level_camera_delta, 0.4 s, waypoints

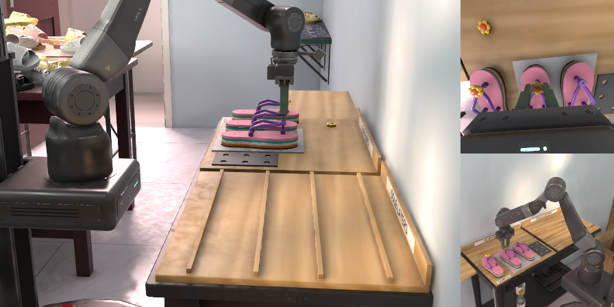R 139 372 1599, 0 100 0, -10 0 -99, 25. Base. Camera 459, 0 30 96, 100 1 0

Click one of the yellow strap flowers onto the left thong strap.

R500498500500500500475 B500500500
